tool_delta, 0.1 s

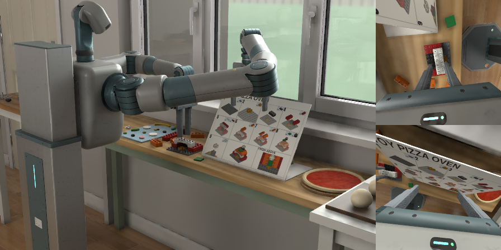R 236 450 1929, 0 100 0, 81 0 -59, 128. L -18 618 2116, 0 100 0, -65 0 -76, 39. Base. Camera 692, 0 26 96, 100 0 0

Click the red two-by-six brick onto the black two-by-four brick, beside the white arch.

R500500500500500500500 L450473482500500498500 B500500500
